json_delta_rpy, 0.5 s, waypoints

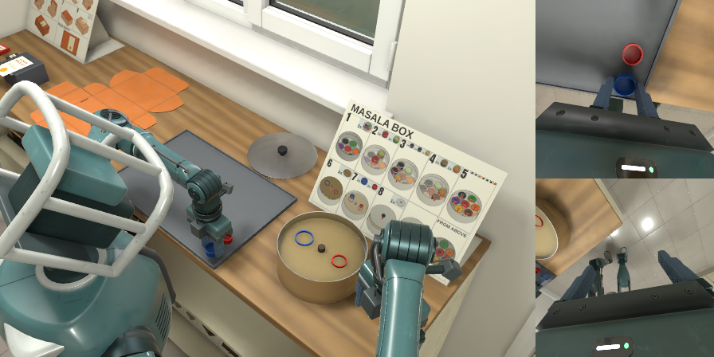R 442 -238 290, 0 0 -100, 0 -100 0, 110. L 317 244 27, 0 -1 -100, 37 -93 1, 38. Base. Camera 86 -553 1035, 31 65 -69, 90 -43 0

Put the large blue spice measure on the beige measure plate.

{"left": {"position": {"x": 13.0, "y": -6.3, "z": 34.8}, "grip": 0.31}}
